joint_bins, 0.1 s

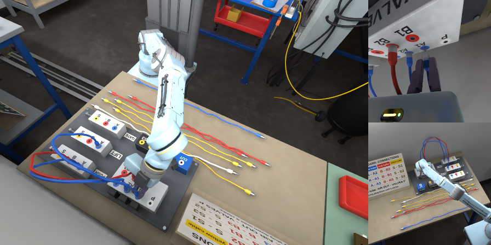R joints -45 63 -39 34 -10 72 24, 740 375 95, 57 -13 -81, 23 97 0, 12. Torso joints 412. Camera 833 500 665, -54 -17 -82, -43 90 9

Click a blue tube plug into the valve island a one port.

128 129 128 130 129 125 129 24 128
